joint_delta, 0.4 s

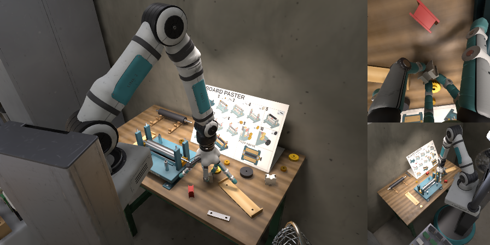R joints 35 43 126 1 12 -43, 377 -225 35, 0 0 -100, 99 12 0, 34, tips 0 -24 145, 110 -35 132, 15 20 145, -15 21 145, -112 -37 130. Torso joints 774. Base. Camera -377 -472 841, 76 34 -56, 35 -93 -9

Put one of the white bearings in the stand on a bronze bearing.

R500501500500500502491t500505501i502499497m496496501r502497501l500499500 B500500500
